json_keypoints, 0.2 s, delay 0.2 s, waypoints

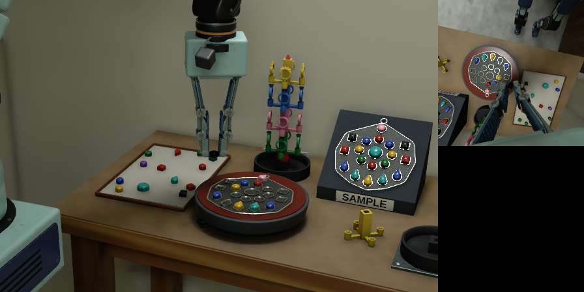R 495 -155 120, -1 0 -100, -40 92 0, 16. Base. Camera -563 -524 575, 88 30 -38, 33 -94 2
{"arm": {"points": [495.6, -155.5, 240.1, 502.1, -171.7, 120.1, 487.8, -139.1, 120.2]}, "base": [0.0, 0.0, 0.000]}

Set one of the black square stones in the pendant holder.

{"arm": {"points": [511.0, -246.1, 220.1, 519.0, -258.6, 100.0, 500.8, -233.5, 100.2]}, "base": [0.5, -0.3, 0.001]}
